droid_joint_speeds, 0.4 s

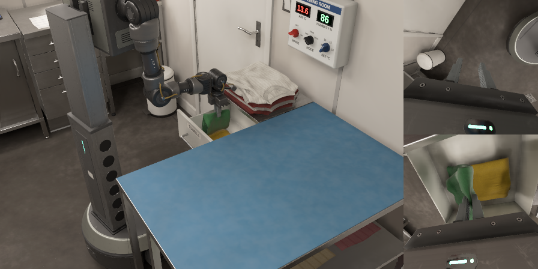R joints 1 -3 11 90 -3 -88 4, 423 -284 802, 5 5 -100, -20 -98 -6, 9. L joints 83 52 -118 117 -52 -31 77, 454 340 980, 26 0 -97, -91 -34 -24, 38. Torso joints 930. Base. Camera -814 -1602 1959, 53 62 -58, 74 -67 -4

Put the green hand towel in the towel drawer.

[0.01, 0.04, 0.16, -0.09, -0.04, 0.05, -0.10, 0.96, 0.00, 0.00, 0.00, 0.00, 0.00, 0.00, 0.00, 0.65, 0.000, 0.000, 0.000, 0.000]
